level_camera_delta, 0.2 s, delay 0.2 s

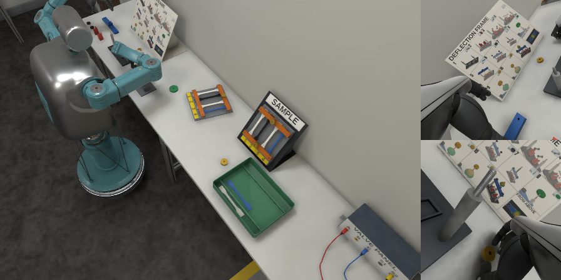R -438 1276 1406, 0 100 0, 70 0 71, 21, tips 16 22 107, 17 72 108, 6 43 74. L -678 1109 1720, 0 100 0, -96 0 -28, 96, tips 15 12 123, 21 -106 124, 4 -106 125. Base. Camera 1281, 0 83 56, 100 0 0

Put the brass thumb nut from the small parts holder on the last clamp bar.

R500509501500500500501t500501500i500500500m500500499 L500500500 B500500500
